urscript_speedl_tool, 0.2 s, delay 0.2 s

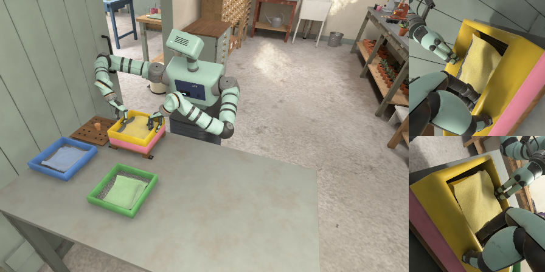R -406 752 1021, -11 94 -31, 94 0 -33, 6, tips 13 30 104, 15 48 105, 4 49 105. L -220 751 956, -11 94 -31, 95 1 -32, 6, tips 14 -30 104, 20 -48 106, 4 -49 105. Base. Camera 858, 3 63 77, 100 -4 0

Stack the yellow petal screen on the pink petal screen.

speedl(in_tool([0.000, 0.000, 0.000, 0.00, 0.00, 0.00]), a=5) # right
rq_move(229) # right
set_thumb([-0.005, -0.045, 0.013]) # right
set_index([-0.007, 0.036, 0.010]) # right
set_middle([0.000, 0.021, 0.005]) # right
speedl(in_tool([0.000, 0.000, 0.000, 0.00, 0.00, 0.00]), a=5) # left
rq_move(216) # left
set_thumb([-0.010, 0.118, 0.040]) # left
set_index([0.006, -0.096, 0.027]) # left
set_middle([-0.002, -0.063, 0.017]) # left
set_base([0.000, 0.000, 0.00])
